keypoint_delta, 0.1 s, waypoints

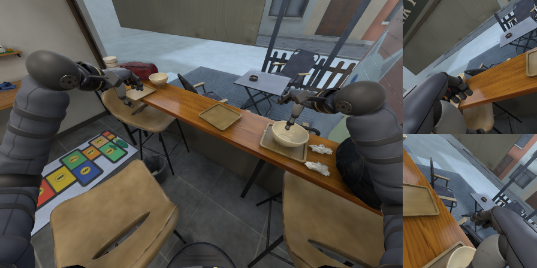R 313 305 415, -6 95 29, 3 -29 96, 96, tips 16 -12 123, 21 106 124, 4 106 126, -12 107 122, -28 105 102. L -236 242 436, 8 93 36, -20 37 -91, 60, tips 15 -9 124, 21 -85 125, 4 -84 125, -12 -85 122, -28 -87 109. Base. Head 0 45. Camera 1495, 0 71 71, 100 0 0

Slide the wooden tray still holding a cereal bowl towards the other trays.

R527499499490497491509506492t501499500i500499500m500500500 L499501500499502497502498505t500500500i500500500m500500500r500500500l500500500 B500500499
